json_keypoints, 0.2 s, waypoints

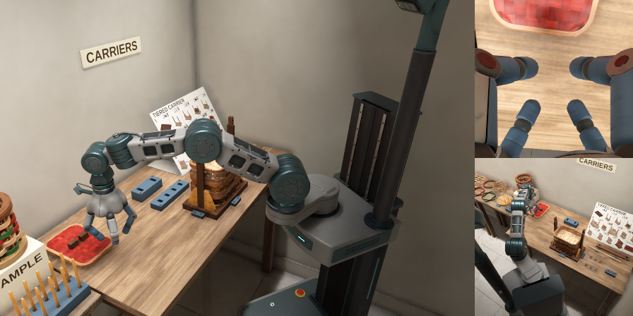R 692 -160 904, -1 0 -100, -100 0 1, 52, tips 0 -35 157, 35 0 157, 0 35 157, -35 0 157. Base. Camera 739 766 1646, -39 -78 -49, -90 44 2
{"arm": {"points": [693.6, -159.9, 1023.9, 728.2, -160.5, 903.6, 656.6, -160.3, 904.3], "thumb": [0.0, -35.3, 157.2], "index": [35.3, 0.0, 157.3], "middle": [0.0, 35.4, 157.3], "ring": [-35.4, 0.0, 157.4]}, "base": [0.0, 0.0, 0.000]}

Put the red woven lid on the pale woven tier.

{"arm": {"points": [709.9, -142.6, 1015.8, 745.0, -142.7, 895.7, 673.4, -143.3, 896.0], "thumb": [0.0, -35.5, 157.3], "index": [35.7, 0.0, 157.4], "middle": [0.0, 35.7, 157.4], "ring": [-35.8, 0.0, 157.5]}, "base": [0.7, 0.0, 0.000]}
